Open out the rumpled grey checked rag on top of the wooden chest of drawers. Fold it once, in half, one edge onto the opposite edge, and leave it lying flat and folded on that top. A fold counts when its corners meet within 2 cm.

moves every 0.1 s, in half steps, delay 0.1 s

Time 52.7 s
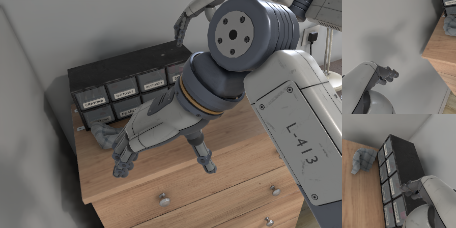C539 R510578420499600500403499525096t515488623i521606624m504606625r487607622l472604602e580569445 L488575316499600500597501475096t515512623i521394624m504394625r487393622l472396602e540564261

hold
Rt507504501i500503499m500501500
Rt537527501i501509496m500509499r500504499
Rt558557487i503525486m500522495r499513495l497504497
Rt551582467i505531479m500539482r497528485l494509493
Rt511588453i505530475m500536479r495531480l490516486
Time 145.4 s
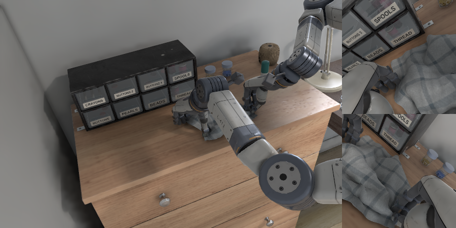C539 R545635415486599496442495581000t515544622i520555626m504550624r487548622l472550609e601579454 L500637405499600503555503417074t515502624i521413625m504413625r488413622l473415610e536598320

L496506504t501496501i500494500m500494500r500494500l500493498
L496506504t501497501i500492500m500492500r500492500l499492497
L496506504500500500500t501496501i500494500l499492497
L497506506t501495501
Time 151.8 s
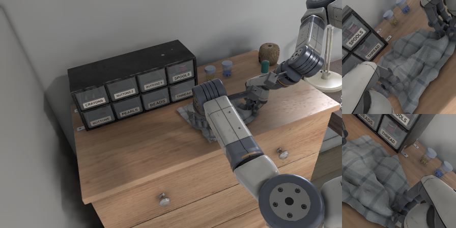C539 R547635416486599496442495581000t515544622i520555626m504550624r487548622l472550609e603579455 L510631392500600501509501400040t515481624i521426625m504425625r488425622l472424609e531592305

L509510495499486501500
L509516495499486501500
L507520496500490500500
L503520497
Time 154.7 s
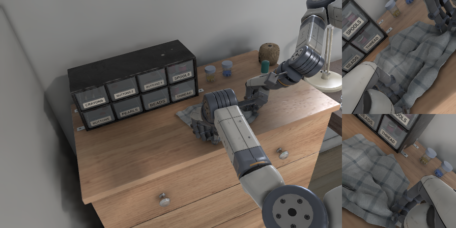C539 R547635415486599496442495581000t515544622i520555626m504550624r487548622l472550609e603579455 L512637391500600501520501402006t515466625i521445626m504445625r488451622l472447610e532595302

Lt500494500i500507499m500505500l501503499
L500508497t500494500m500505500
Lt501497499i500503499m500501500
Lt501491497i500506498m500503499
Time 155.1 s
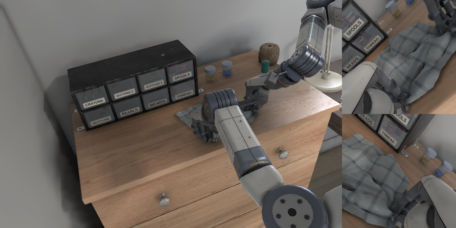C539 R547635415486599496442495581000t515544622i520555626m504550624r487548622l472550609e603579455 L512637391499600501520501402000t514462626i521449626m504449626r488453622l473451609e532595302

Lt502487496i500508497m500504498
hold
hold
hold
L500510497
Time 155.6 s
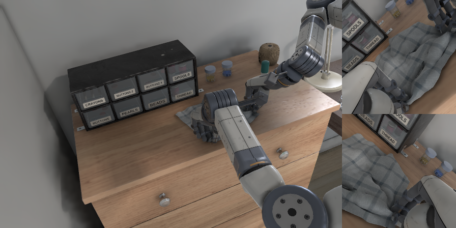C539 R547635415486599496442495581000t515544622i520555626m504550624r487548622l472550609e603579455 L512637391499600501520501402000t514462625i522451625m504450626r488453622l473451609e532595302

Lt501486496
L501510499
L501508499
hold
L501508499
L503508500
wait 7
R499496501499498499500 L501504501t503480493i498509496m501506497
R496492504497498497500 L500498503500498497500t504472488i497513494m501508496
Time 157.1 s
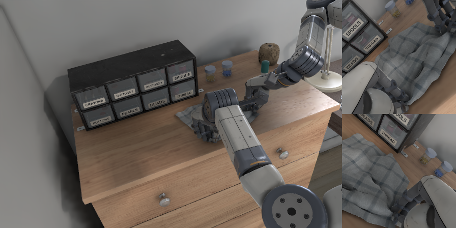C539 R547635415486599496442495581000t515544622i520555626m504550624r487548622l472550609e603579455 L513637391499600501520501402000t514462626i522451625m504450626r488453622l473451609e532595302

R494484508496496496500 L496488507503496494500t504471488i497514494
R493476510493492493500 L493474510504494493500
R493468513492490491500 L491460511504492493500
R493458510492490491500 L494452511504492493500m501508496
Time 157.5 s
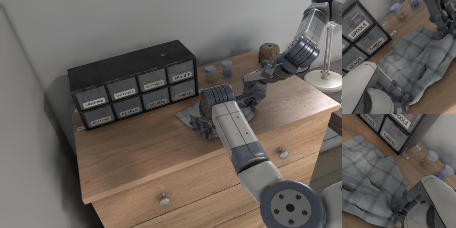C539 R546631417491599491438501579000t515544622i520555626m504550624r487548622l472550609e606576456 L512633393504600503524502403000t515462625i525453625m504450626r488453622l473451609e531594303

R494446505492492491500 L496440507504492493500
R499432501492492491500 L496428501504492493500
R502420496493492493500 L499416499503494494500
R503414492495494494500 L502414496502496496500
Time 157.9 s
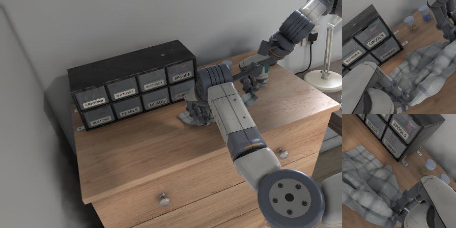C539 R545618418498599485434510574000t515544622i520555626m504550624r487548622l472550609e610572456 L511619394508599506530504405000t515462625i525453625m504450626r488453622l473451609e530589305

R505414490496496496500 L503416494503498497500
R507418487496496496500e486466494 L504420493503498497500
R512428481499496496500 L507428487502496496500
R515438475499496496500 L510438482
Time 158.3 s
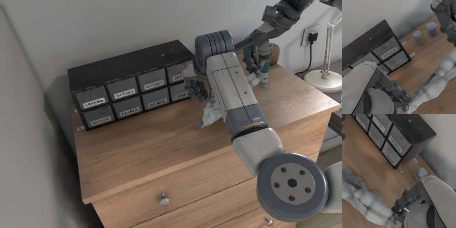C539 R547600415502598482432514572000t515544622i520555626m504550624r487548622l472550609e608566456 L512601393511599509532505405000t515462625i525453625m504450626r488453622l473451609e528581305

R514450474 L511452479e496468484
R512464478 L509464480e498476486
R509476483 L509476486
R506484489 L506486492
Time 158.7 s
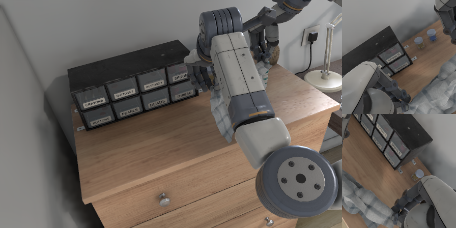C539 R550590410503598482431515571000t515544622i520555626m504550624r487548622l472550609e604560454 L514591389511599509533505406000t515462625i525453625m504450626r488453622l473451609e528575303

L502494496
hold
hold
hold
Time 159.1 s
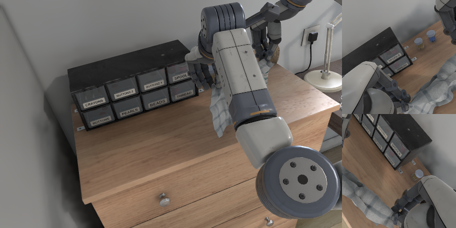C539 R550588409503598482431515571000t515544622i520555626m504550624r487548622l472550609e603559454 L515590388511599509533505406000t515462625i525453625m504450626r488453622l473451609e528574302

hold
hold
hold
hold
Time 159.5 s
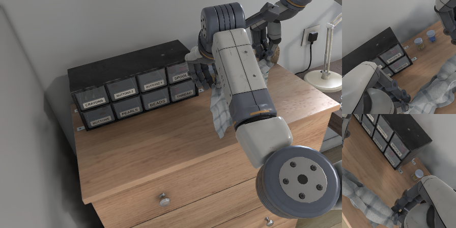C539 R550588409503598482431515571000t515544622i520555626m504550624r487548622l472550609e603559454 L515590388511599509533505406000t515462625i525453625m504450626r488453622l473451609e528574302

hold
hold
hold
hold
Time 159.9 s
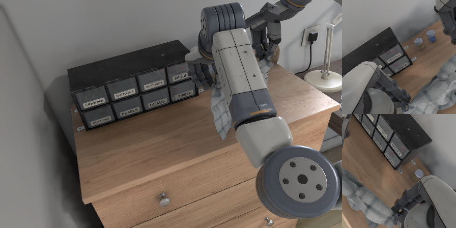C539 R550588409503598482431515571000t515544622i520555626m504550624r487548622l472550609e603559454 L515590388511599509533505406000t515462625i525453625m504450626r488453622l473451609e528574302

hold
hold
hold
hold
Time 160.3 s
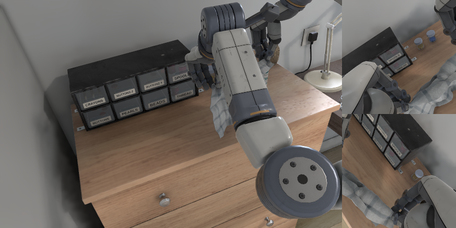C539 R550588409503598482431515571000t515544622i520555626m504550624r487548622l472550609e603559454 L515590388511599509533505406000t515462625i525453625m504450626r488453622l473451609e528574302

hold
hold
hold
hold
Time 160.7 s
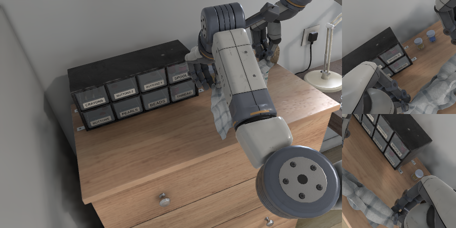C539 R550588409503598482431515571000t515544622i520555626m504550624r487548622l472550609e603559454 L515590388511599509533505406000t515462625i525453625m504450626r488453622l473451609e528574302

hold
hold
R500502506 L498502504
R498506513 L495504513
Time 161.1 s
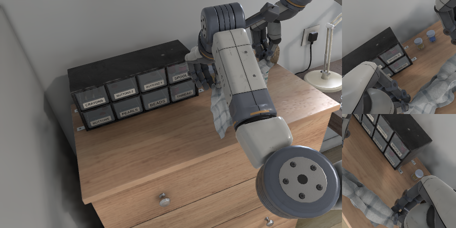C539 R550588409503598482431515571000t515544622i520555626m504550624r487548622l472550609e603559454 L515590388511599509533505406000t515462625i525453625m504450626r488453622l473451609e528574302

R494514522497500500500 L492510524501498499500
R492524529 L491518531
R489536535501500501500 L486532535504500502500
R485548536504498504500 L483542535506500503500
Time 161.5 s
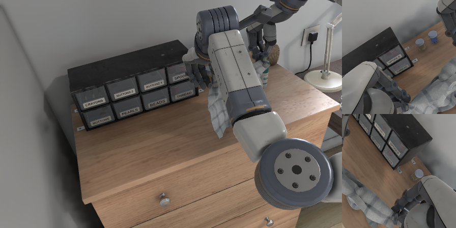C539 R549592415504598481431516571000t515544622i520555626m504550624r487548622l472550609e607562455 L513593393512599510533505406000t515462625i525453625m504450626r488453622l473451609e528575306

R482556531505500506500 L482554531508500503500
R484560529507500507500 L481560529511500503500
R481560532507500507500 L481560532513498505500
R479558536505500506500r500499500 L479556536513498505500
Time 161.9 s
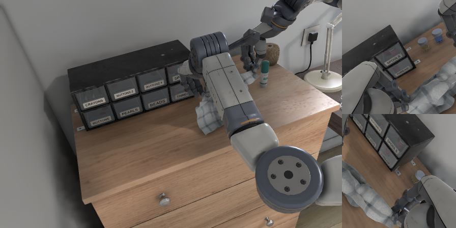C539 R545605422499599485430510571000t515544622i520555626m504550624r487548622l472550609e612567456 L509605400510598516533512406000t515462625i525453625m504450626r488453622l473451609e529582309

R478558540505502506500 L476558539511500503500
R478556540507500507500 L475556540511500503500
R478554540507500507500 L476552542510500505500
R476552542505500506500 L476550542510500505500
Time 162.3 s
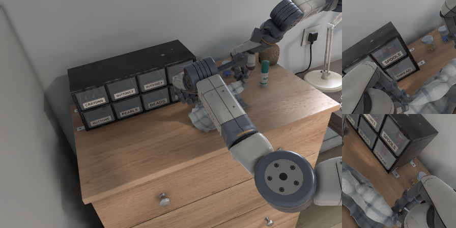C539 R540617430495599490430504571000t515544622i520555626m504550624r487547622l472550609e616571457 L503617409507597524533521408000t515462625i525453625m504450626r488453622l473451609e531589314

R476548542505500506500 L476546539510500505500
R478544540505500506500 L478544538511498503500e512508536
R479540536505502506500 L478540538511498503500e512498536
R479536536505502506500 L476536536510500505500e514490544
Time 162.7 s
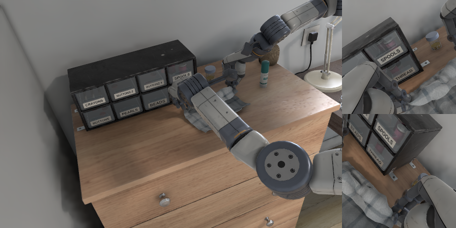C539 R534628439491599493430499571000t515544622i520555626m504550624r487547622l472550609e618574457 L499627418505595531532528410000t515462625i525453625m504450626r488453622l473451609e535593322

R481530532505500506500 L481530532508500503500e518492546
R486524526 L484524526506498503500e520492544
R491516517503500503500 L490516518504498502500e516492534
R494510511 L491508511504500502500
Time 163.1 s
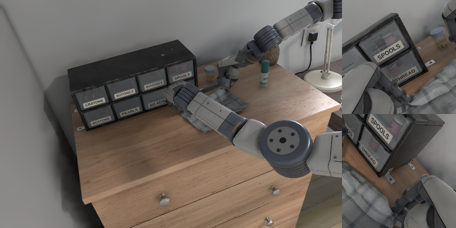C539 R531634446488599496430495571000t515544622i520555626m504550624r487547622l472550609e617576457 L495633425503593536532533411000t515462625i525453625m504450626r488453622l473451609e539591332

L496504504
R499502501 L500502503
hold
hold
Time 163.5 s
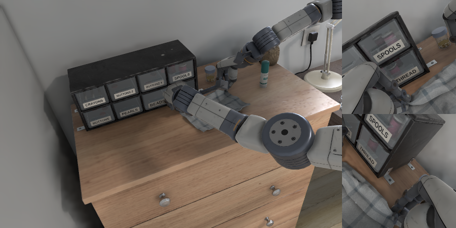C539 R530635447488599497430494571000t515544622i520555626m504550624r487547622l472550609e616576457 L494634426502593537532534412000t515462625i525453625m504450626r488453622l473451609e540590335

R499492499 L497492500
R496482498 L494484500499500501500
R492468497500500497500 L494470497496500501500
R490456493 L495456494494500500500e483464494
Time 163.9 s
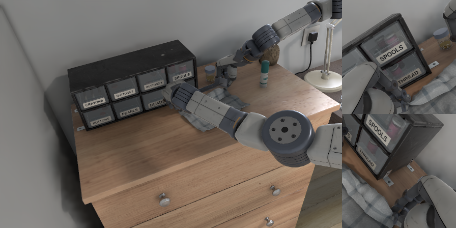C539 R529632447488599497430494571000t515544622i520555626m504550624r487547622l472550609e616576457 L493632426502593536531534411000t515462625i525453625m504450626r488453622l473451609e540589336

R495446491496500496500 L498448489492500497500e481454485
R502446487495500494500 L505446482489500497500
R512458481492500491500 L518458472486500494500
R518474472489500488500 L525474463482500492500
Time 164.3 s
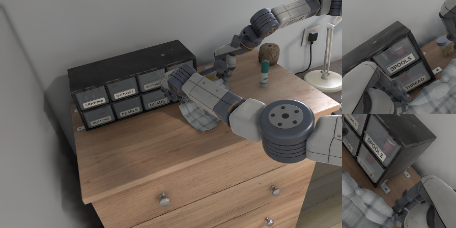C539 R529621444492599494430498571000t515544622i520555626m504550624r487547622l472550609e614574457 L494621423503595530532527409000t515462625i525453625m504450626r488453622l473451609e537581332

R521492467488500490500 L531494454480500494500
R524506464489500491500 L533508453483500494500
R524518464492500491500 L530520456486500494500
R521528467493500493500e499498501 L527528461487500495500
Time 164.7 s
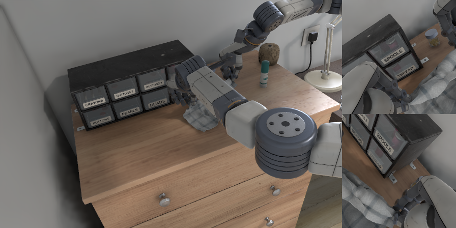C539 R534620437499599486430509571000t515544622i520555626m504550624r487547622l472550609e614573457 L500620412508598517533514407000t515462625i525453625m504450626r488453622l473451609e531576322

R518536472495500494500e499500501 L522534468490500495500
R515534478496500496500e499502501 L518536475493502496500
R512530483 L513532479494502497500
R507524487499500499500 L509524486496500498500
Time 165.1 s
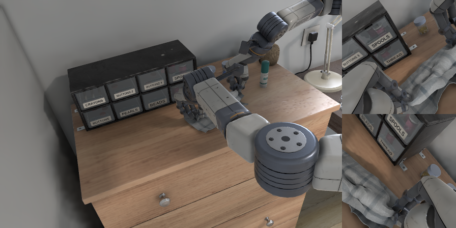C539 R538627431503598483431515571000t515544622i520555626m504550624r487547622l472550609e614573457 L505627406511599511533507406000t515462625i525453625m504450626r488453622l473451609e529577315

R506518492 L506516492
R503510494 L504510496
R501504499
L500502500
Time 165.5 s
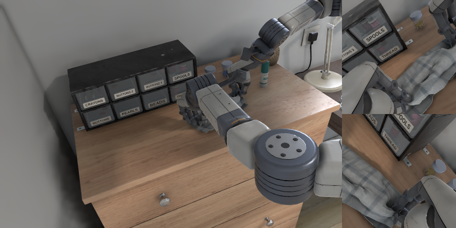C539 R539631429503598482431515571000t515544622i520555626m504550624r487547622l472550609e613574457 L506631404511599510533505406000t515462625i525453625m504450626r488453622l473451609e529579313

hold
hold
R501500499 L502500496
R503500494 L506500492
R505500490 L510500485
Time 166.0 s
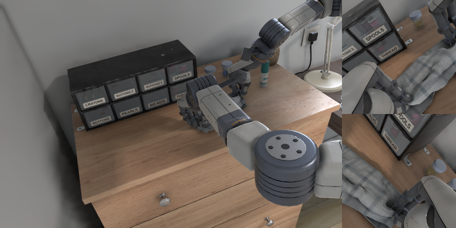C539 R539631429503598482431515571000t515544622i520555626m504550624r487547622l472550609e614574457 L506631403511599510533505406000t515462625i525453625m504450626r488453622l473451609e529579313

R506502489 L510502482499500499500
R504510493 L507510487
R503518497499500499500 L504516493
R500518500 L501516499
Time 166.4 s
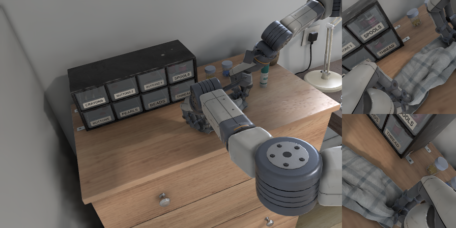C539 R540632427504598482431515571000t515544622i520555626m504550624r487547622l472550609e613574457 L508632401512599509533505406000t515462625i525453625m504450626r488453622l473451609e528579309

R497512500 L500512500
R500506500 L500506500
hold
hold
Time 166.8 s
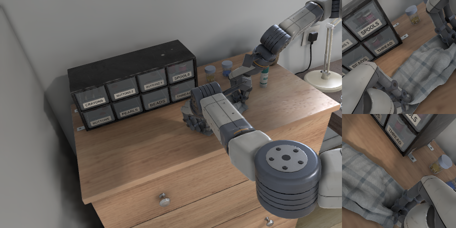C539 R540634427504598481431516570000t515544622i520555626m504550624r487547622l472550609e613575457 L508634400512599509533505406000t515462625i525453625m504450626r488453622l473451609e529580309

R500500500
hold
Rt503517493i500485494m501497499r500501500 Lt503472488i494511495m501507496r500499500
Rt502508496i500492496m501502500r500506500l499505501 Lt502482493i495504498m500501498r499494500l498494501
Rt501493501i500505499m500511501r499517502l499512501 Lt501500498i497491501m500489500r499483502l498487501
Rt500483502i499511499m500515501r500518500l500518500 Lt501512499i499485501m500484500r500483500l500480501
Rt500480503i500512500m500515502r500514500l501515500 Lt502514500i499486499m501485500r501489499l501486500
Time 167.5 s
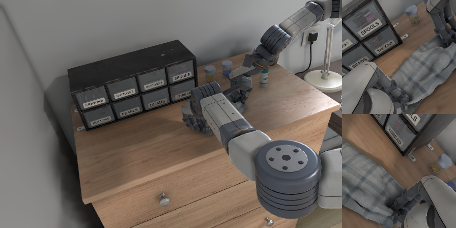C539 R540634427504598481431516571000t515544622i521557626m504553624r487554622l471555610e613575457 L508634400512599509533505406000t513461625i522450625m503447625r487447622l471446610e529580309

Rt499486502i500509500m500509501r501507499l501508499 Lt501514500i499485499r501493499
Rt499495500i500503500m500503500l501503499 Lt500505500i499492500r500495500l501497499
Rt500499500
Rl500501500
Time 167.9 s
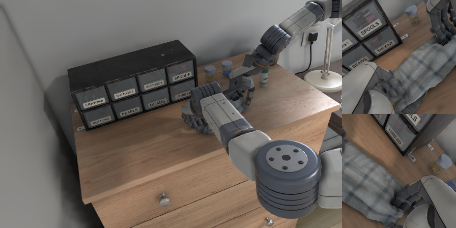C539 R540634427504598481431516570027t515526624i521568625m504568625r488568622l472569609e613575457 L508634400512599509533505406027t515475624i521433625m504432625r488434622l472432609e529580309

hold
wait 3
R500494500 L500494500
R500486500 L500488500
R500476500 L500476500
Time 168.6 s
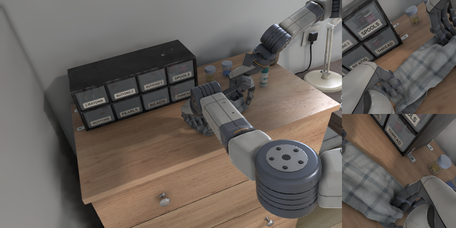C539 R540633427504598482431516571027t515526624i521568625m504567625r488568622l472570609e613575457 L508633400512599509533505406027t515474624i521432625m504432625r487432622l473430609e529580309

R500466500 L500466500
R504456502 L497454497
R508448506 L493448493
R518444513 L481444485
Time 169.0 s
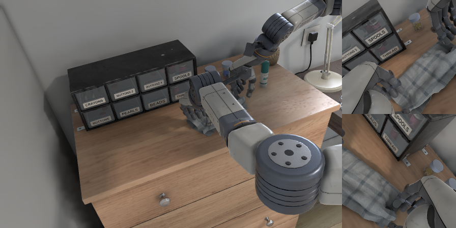C539 R541625427504598482431516571027t515526624i521568625m504567625r488568622l472570609e614573457 L508625400512599509533505406027t515474624i521432625m504432625r487432622l473430609e528577308

R529448522 L471448478
R533458524 L465456475
R531470521 L471470478500502500500
R521482516 L479482484
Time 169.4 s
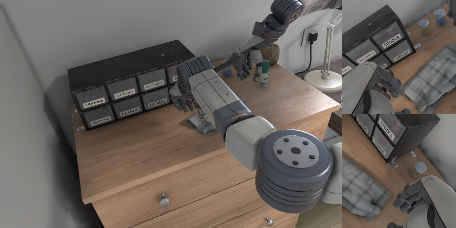C539 R547615432504598482431516571027t515526624i521568625m504567625r488568622l472570609e621571457 L502615395512599509533505406027t515474624i521432625m504432625r487432622l473430609e528572306

R512490510 L485490490
R505496506 L493496496
hold
R500500500499500501500
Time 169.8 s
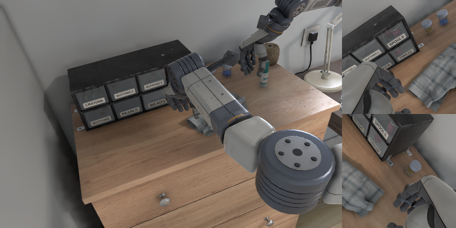C539 R549613434504598482431516571027t515526624i521568625m504567625r488568622l472570609e626571456 L499613393512599509533505406027t515474624i521432625m504432625r487432622l473430609e528572305

L500500500
hold
L501500501499498501500t500507500i500493500m500493500r500493500l500492500
L503504506496494501500t500511500i500489500m500489500r500490500l500489500e501488504
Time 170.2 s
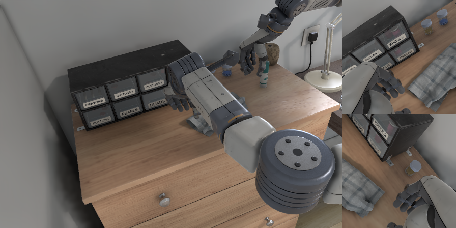C539 R549613434503598481431516570027t515526624i521568625m504567625r488568622l472570609e626571456 L500613393512599509533505406027t515474624i521432625m504432625r487432622l473430609e528572305

L508506512493490501500r500491500l500491500
L515512522489482502500l500495500
L518520530481476504500t500502500
L520528536479472504500
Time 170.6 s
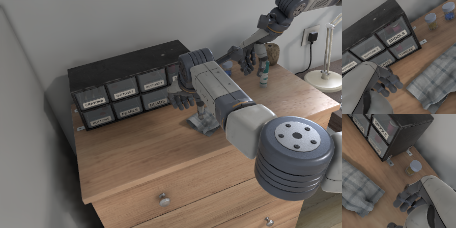C539 R549613434503598481431516570027t515526624i521568625m504567625r488568622l472570609e626570456 L502615397510599503543499410048t515485624i521422625m504421625r487422622l473419609e528569308

L520536533480472505500
L515546527483476502500
L509552519487484501500
L505548511492492500500e509528527
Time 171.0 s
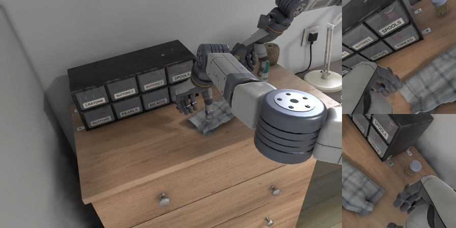C539 R549613434503598481431516570027t515526624i521568625m504567625r488568622l472570609e626570456 L505623403508599491559488420049t515485624i521421625m504421625r487422622l473419609e531567321

L501540504e502536511
L500534500499500499500e501538507
L500532500e501530501
L500524500
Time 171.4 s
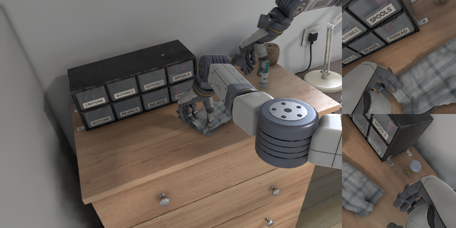C539 R549613434503598481431516570027t515526624i521568625m504567625r488568622l472570609e626571456 L506632404509599488560485422049t515485624i521421625m504421625r487422622l473419609e532574325

L500516500t500498500r500504500l500505500
L497506503t501492500i500504500m500502500r500505500l500506500
L496504504t500495500i500505500m500505500l500504500
L497502506
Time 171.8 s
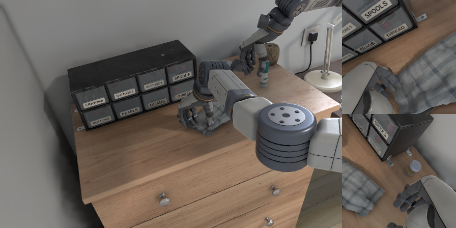C539 R549613434503598481431516570027t515526624i521568625m504567625r488568622l472570609e626571456 L505635404509599488560485422043t515481624i521423625m504422625r487426622l473424609e533576325

L498502504t500492498i500505499r500503499l500503500
L497502503504500504500t501482496i500509498m500504499r500504499l500504500
L499502501510500507500t502476493i500512497m500506498l500504500
L499504499511500509500t502481495i500510498m500506498r500503500l500504500
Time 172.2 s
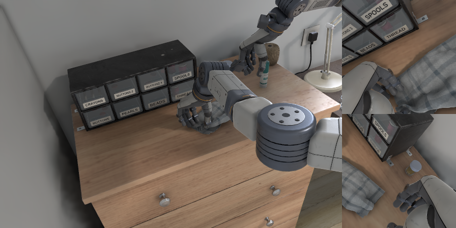C539 R549613434503598481431516570027t515526624i521568625m504567625r488568622l472570609e626571456 L505636405507599490560488421024t516469622i521432624m504428625r487429621l472427609e533577326

L501504499511500509500t501491498m500505499r500504500l500504500
L501502499511500509500t500502502i500501501m500503500r500505500l500505500e492512480
L501502499508500506500t499507503i500499501m500502501r500505500l500505500
Lt499508503i500498501r500504500l500504500
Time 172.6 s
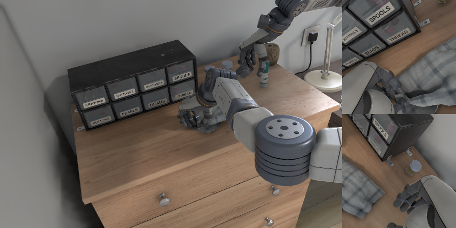C539 R549613434503598481431516570027t515526624i521568625m504567625r488568622l472570609e626571456 L505636405501600498561498421006t517457620i521439623m504434624r487434621l472432609e531578320

Lt499507503i500498501r500503500l500503500
Lt499506502i500498501
Lt499505502i500498501r500502500
Lt500504501m500500501l500501500
